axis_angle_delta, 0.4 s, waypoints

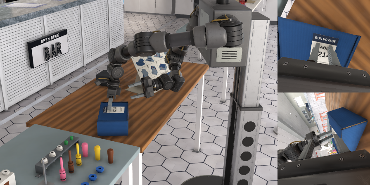R 498 -91 146, 94 30 -15, -16 0 -99, 59. L 618 5 101, 18 0 -98, -1 -100 0, 26. Base. Camera 499 1785 924, -2 -92 -39, -100 2 -1

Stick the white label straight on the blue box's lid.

right position: -0.9 -4.0 1.6; rotation: 0.55 -0.83 -0.02 0.3; gripper: 6.0
left position: -0.4 0.0 -0.7; rotation: -0.43 0.89 0.16 0.2
base: 0.0 0.0 0.1
